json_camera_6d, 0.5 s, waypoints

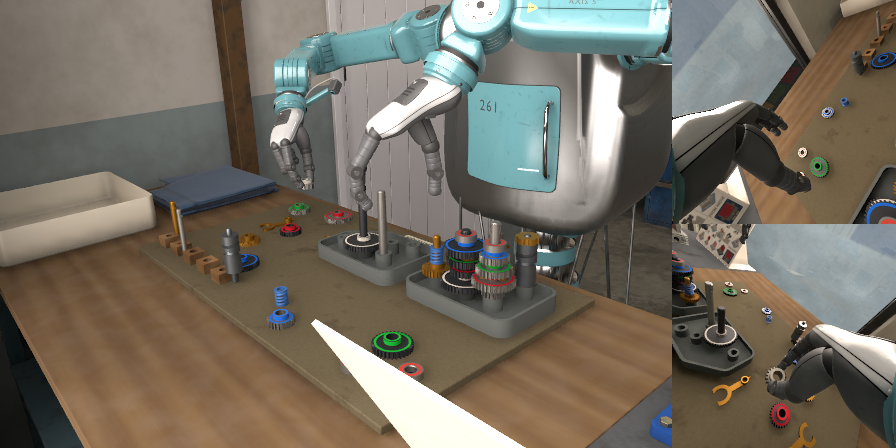R -62 -84 1109, 33 93 17, -49 32 -81, 11, tips 15 27 124, 15 62 125, 7 45 63. L 78 -40 722, 7 94 35, 94 -17 28, 79, tips 15 0 124, 24 -94 125, 6 -94 125. Base. Camera 1227, -6 -94 -34
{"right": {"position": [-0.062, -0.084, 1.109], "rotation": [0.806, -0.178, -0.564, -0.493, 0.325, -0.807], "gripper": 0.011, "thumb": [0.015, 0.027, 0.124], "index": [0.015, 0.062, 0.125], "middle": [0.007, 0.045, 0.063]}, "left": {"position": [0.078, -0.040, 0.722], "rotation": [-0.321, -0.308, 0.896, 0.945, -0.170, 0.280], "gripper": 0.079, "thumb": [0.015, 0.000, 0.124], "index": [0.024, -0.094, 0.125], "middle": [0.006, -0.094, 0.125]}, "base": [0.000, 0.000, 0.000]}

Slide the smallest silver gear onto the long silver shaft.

{"right": {"position": [0.035, -0.091, 0.966], "rotation": [0.804, -0.186, -0.564, -0.493, 0.322, -0.808], "gripper": 0.000, "thumb": [0.016, 0.041, 0.120], "index": [0.017, 0.048, 0.121], "middle": [0.007, 0.045, 0.063]}, "left": {"position": [0.078, -0.040, 0.722], "rotation": [-0.320, -0.309, 0.896, 0.945, -0.170, 0.280], "gripper": 0.079, "thumb": [0.015, 0.000, 0.124], "index": [0.024, -0.094, 0.126], "middle": [0.006, -0.094, 0.125]}, "base": [0.000, 0.000, 0.000]}
